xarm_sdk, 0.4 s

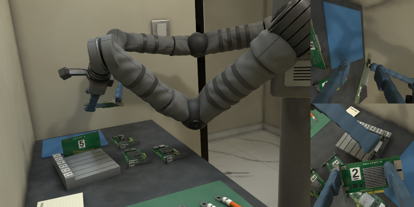R 627 189 177, -12 65 -75, 99 8 -9, 83. L 637 258 189, 63 -48 -61, 27 -60 76, 49. Camera 74 974 376, 41 -88 -24, -91 -40 -8
right.set_servo_cartesian([626.9, 188.9, 176.8, -173.3, -41.2, 90.1])
right.set_gripper_position(569)
left.set_servo_cartesian([636.8, 258.1, 189.5, 128.8, -14.3, 41.4])
left.set_gripper_position(336)

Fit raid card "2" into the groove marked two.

right.set_servo_cartesian([627.9, 202.0, 195.4, -180.9, -44.4, 104.0])
right.set_gripper_position(479)
left.set_servo_cartesian([623.2, 271.7, 214.6, 117.1, -12.8, 36.4])
